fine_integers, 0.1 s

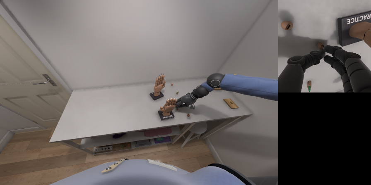R 610 -338 907, 16 25 -95, -1 97 26, 0, tips 0 -9 176, 15 8 178, -15 8 178. Base. Camera 134 -6 1609, 67 3 -75, 4 -100 -1
61007,-33817,90706,104,29569,3860,0,0,-945,17627,1517,807,17782,-1517,810,17781,0,0,0

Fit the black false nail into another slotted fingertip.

60995,-33812,90461,101,29562,3861,40,0,-799,17550,1517,686,17718,-1517,785,17734,2,1,4
